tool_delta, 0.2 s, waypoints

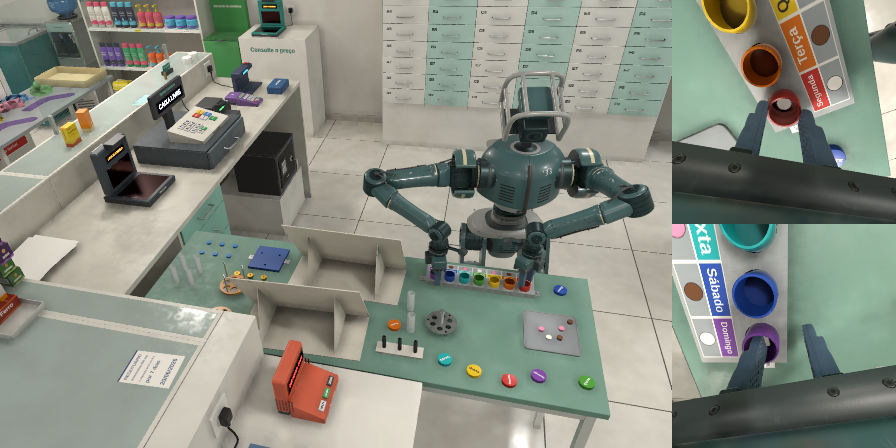R 291 1296 1398, 1 100 1, -4 1 -100, 40. L 592 1281 1344, 0 100 0, 80 0 61, 34. Base. Camera 1335, -3 60 80, 100 6 0

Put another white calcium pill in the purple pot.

R500505500500500500500 L500500500500500500500 B500500500
